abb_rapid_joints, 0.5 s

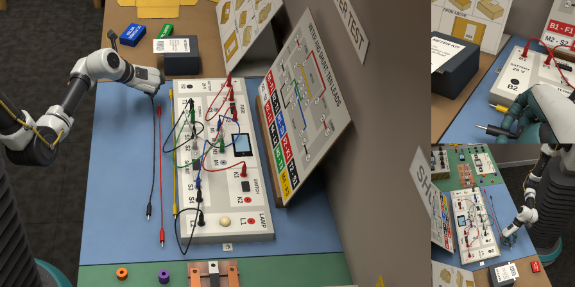R joints 6 16 92 -17 -64 84, 504 -403 40, 42 11 -90, 35 -94 5, 1, tips 18 35 106, 19 56 107, 6 45 64, -10 43 56, -22 41 51. Torso joints 462. Base. Camera -770 -922 1131, 70 17 -69, 27 -96 3
MoveAbsJ [6.0,15.8,91.8,-16.7,-63.5,83.9], vmax, fine, tool0;
g_MoveTo 1.0;
Set_thumb [17.7,34.7,105.8];
Set_index [18.6,56.5,107.4];
Set_middle [6.5,45.0,63.7];
Set_ring [-9.6,42.7,56.4];
Set_little [-21.9,41.1,51.4];
Set_torso [461.7];
Set_base [0.0,0.0,0.0];

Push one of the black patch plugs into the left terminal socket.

MoveAbsJ [15.5,20.5,95.6,-16.6,-86.2,62.0], vmax, fine, tool0;
g_MoveTo 0.0;
Set_thumb [19.0,47.3,99.8];
Set_index [20.4,44.6,101.2];
Set_middle [6.5,45.0,62.7];
Set_ring [-9.8,42.2,56.5];
Set_little [-21.8,41.6,51.6];
